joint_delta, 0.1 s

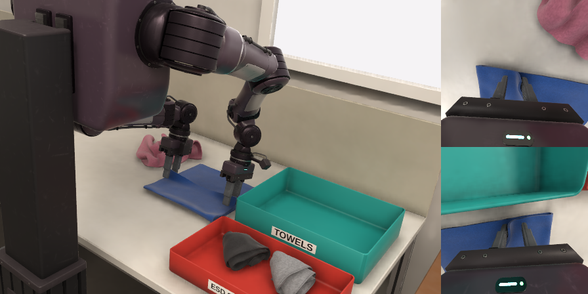R joints 74 1 -126 47 -61 23 53, 477 -73 848, -26 0 -96, -96 0 26, 30. L joints 17 -4 -1 68 -16 -99 -72, 478 170 850, -26 0 -97, 97 -1 -26, 30. Torso joints 890. Base. Camera -576 -760 1551, 75 53 -39, 60 -80 8

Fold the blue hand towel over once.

R500499500499500501500500 B500500500
